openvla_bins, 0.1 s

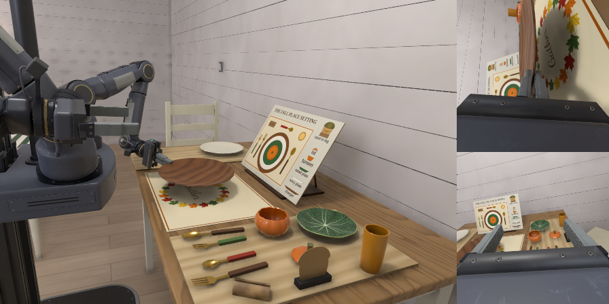R -198 -63 597, 89 -2 45, 42 36 -83, 110. L -238 45 1231, 83 39 -39, -23 89 40, 5. Base. Camera 478, 4 -96 -28

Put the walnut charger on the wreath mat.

128 128 128 128 128 128 255 128 135 127 129 130 131 0 128 128 128
